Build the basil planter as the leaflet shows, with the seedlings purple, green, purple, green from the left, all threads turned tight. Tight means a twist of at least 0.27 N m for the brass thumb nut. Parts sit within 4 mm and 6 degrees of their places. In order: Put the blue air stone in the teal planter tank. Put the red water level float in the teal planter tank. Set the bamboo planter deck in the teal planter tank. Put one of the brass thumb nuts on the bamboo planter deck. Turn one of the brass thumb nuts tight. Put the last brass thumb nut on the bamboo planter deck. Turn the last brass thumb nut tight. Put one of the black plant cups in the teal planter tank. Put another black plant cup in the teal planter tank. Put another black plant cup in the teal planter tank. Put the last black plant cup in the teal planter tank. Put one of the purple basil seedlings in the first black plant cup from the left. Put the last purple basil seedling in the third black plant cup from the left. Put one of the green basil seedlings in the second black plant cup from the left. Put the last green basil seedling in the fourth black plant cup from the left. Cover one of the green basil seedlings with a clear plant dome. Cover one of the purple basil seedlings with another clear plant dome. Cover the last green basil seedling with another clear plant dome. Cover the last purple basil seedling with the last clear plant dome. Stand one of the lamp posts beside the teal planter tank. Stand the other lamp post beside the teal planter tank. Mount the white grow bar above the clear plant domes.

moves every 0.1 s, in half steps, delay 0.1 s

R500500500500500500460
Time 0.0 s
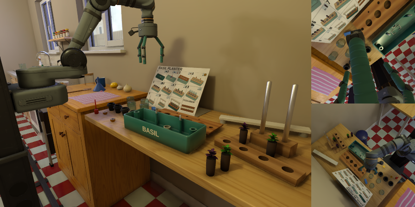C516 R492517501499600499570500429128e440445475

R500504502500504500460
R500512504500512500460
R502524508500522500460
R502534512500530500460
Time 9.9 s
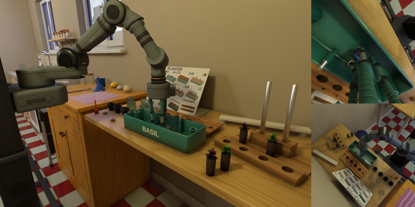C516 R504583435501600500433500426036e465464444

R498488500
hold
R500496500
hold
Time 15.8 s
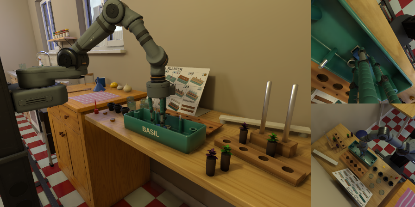C516 R504581435501600500433500426036e465463444

R502504500
R502510500
R502512502
R502510502
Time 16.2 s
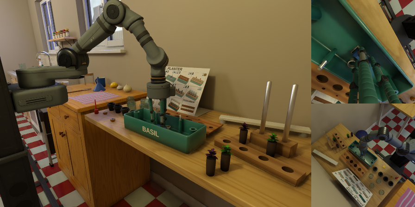C516 R504583435501600500433500426036e466464444

R500500500
hold
hold
hold
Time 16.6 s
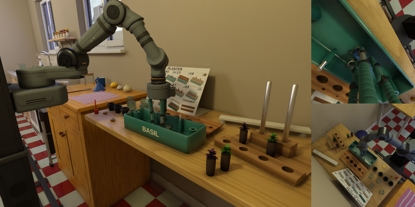C516 R504583435501600500433500426036e465464444

hold
hold
R502494502
R502488502
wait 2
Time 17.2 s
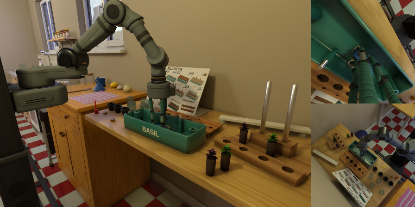C516 R504582435501600500433500426036e465464444

hold
hold
R500504498500498500500
R498508498
R498510498
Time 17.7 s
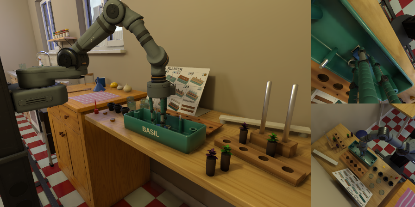C516 R504582435501600500433500426036e465464444

R498512498
R498512498
R500500500
hold
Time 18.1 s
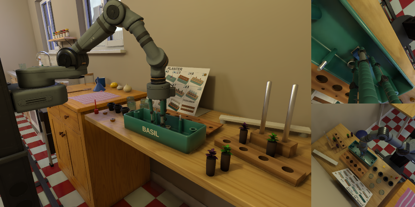C516 R504583435501600500433501425036e466465444

hold
hold
hold
hold
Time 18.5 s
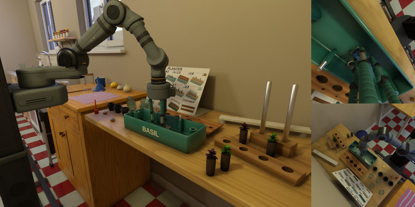C516 R504583435501600500433500426036e466465444

R500498500
R500496502
hold
hold
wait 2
